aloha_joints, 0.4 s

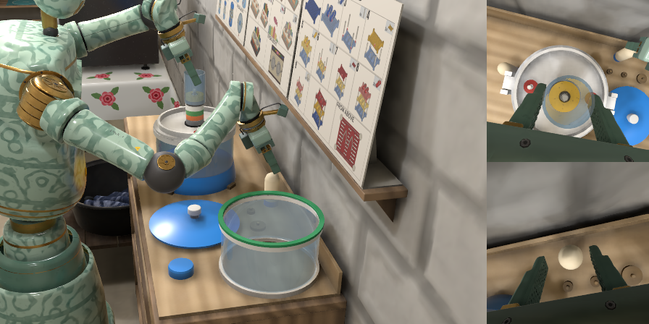R joints 72 33 -48 93 85 -115 -101, 639 -220 132, 43 1 -90, 0 -100 -1, 56. L joints 116 8 -74 103 133 -134 -39, 469 -20 312, 42 -1 -91, -1 -100 0, 57. Torso joints 242. Base. Camera 222 -1633 848, 21 87 -44, 97 -23 2
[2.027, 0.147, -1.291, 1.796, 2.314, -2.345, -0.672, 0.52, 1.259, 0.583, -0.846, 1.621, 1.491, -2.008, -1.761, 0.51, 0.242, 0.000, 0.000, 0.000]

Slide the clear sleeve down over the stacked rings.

[1.916, 0.159, -1.336, 1.878, 2.181, -2.304, -0.652, 0.43, 1.181, 0.584, -0.855, 1.610, 1.384, -1.900, -1.822, 0.51, 0.242, 0.000, 0.000, 0.000]
